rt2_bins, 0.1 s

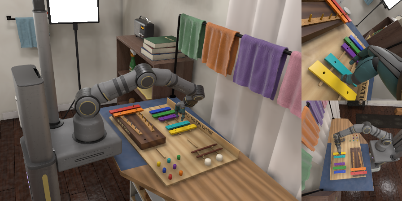R 567 21 97, 0 0 -100, 0 100 0, 21, tips 12 16 105, 12 63 106, 5 36 62. Base. Camera -250 -1035 838, 46 77 -44, 87 -49 4

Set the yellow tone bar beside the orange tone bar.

0 130 126 121 128 128 128 189 128 128 128 128 128 128 128 128 128 128 128 128
